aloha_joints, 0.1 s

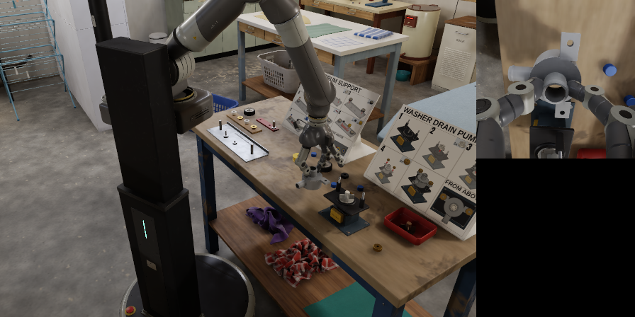R joints 83 42 18 116 -36 31 -29, 243 -435 111, 0 0 -100, 93 -38 0, 23, tips 0 -25 175, 30 103 172, 0 22 177, -30 106 172. Torso joints 924. Base. Camera -867 -898 866, 70 49 -51, 56 -83 -2
[1.448, 0.725, 0.323, 2.031, -0.632, 0.538, -0.500, 0.15, 0.000, -0.025, 0.175, 0.030, 0.103, 0.172, 0.000, 0.022, 0.177, -0.030, 0.106, 0.172, 0.924, 0.000, 0.000, 0.000]

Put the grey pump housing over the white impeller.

[1.449, 0.726, 0.324, 2.030, -0.632, 0.539, -0.502, 0.06, 0.000, -0.003, 0.166, 0.030, 0.097, 0.175, 0.000, -0.011, 0.162, -0.030, 0.105, 0.172, 0.924, 0.000, 0.000, 0.000]
